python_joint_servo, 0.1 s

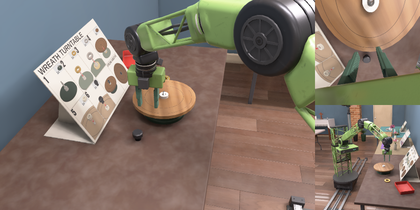R joints -7 56 61 0 64 -132, 1079 123 94, 0 0 -100, -66 -75 0, 45. Torso joints 568. Base. Camera 337 467 702, 71 -36 -60, -47 -88 -3
arm.servo_j([-0.121, 0.970, 1.064, -0.002, 1.111, -2.296])
arm.gripper.move(0.045)
torso.move(0.568)
base.move(0.000, 0.000, 0.000)

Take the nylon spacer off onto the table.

arm.servo_j([-0.077, 1.005, 0.970, -0.001, 1.169, -2.199])
